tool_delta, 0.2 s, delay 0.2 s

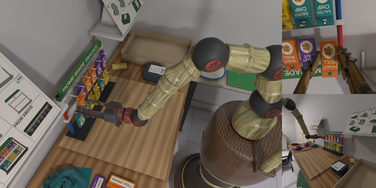R -252 790 595, -95 9 29, -30 -5 -95, 46. Base. Camera 1832, 2 76 65, 100 -2 0

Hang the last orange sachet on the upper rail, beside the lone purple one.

R500500506500500501499
